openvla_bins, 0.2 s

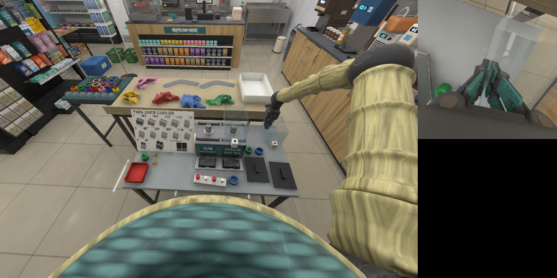R 429 -101 1031, 1 64 77, 100 5 -6, 4. Base. Head 1 50. Camera 850, 0 -64 -77

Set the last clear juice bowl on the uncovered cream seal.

128 114 111 128 128 128 0 128 128 128 128 128
